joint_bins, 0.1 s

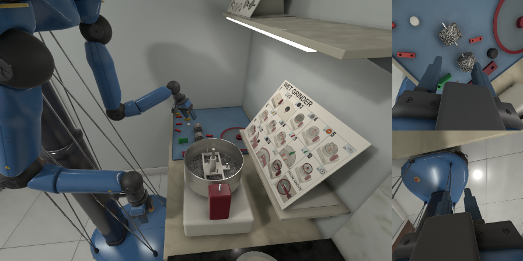R joints 0 -36 115 0 -80 0, 204 -217 38, 0 0 -100, 0 -100 0, 26. L joints 21 -10 118 3 -85 27, 431 336 160, 37 9 -92, 70 -68 22, 57. Torso joints 786. Base. Camera 409 -620 758, 4 80 -59, 100 -8 -4

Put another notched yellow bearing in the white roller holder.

128 128 128 128 128 128 69 142 141 111 130 117 138 155 128 128 128 128
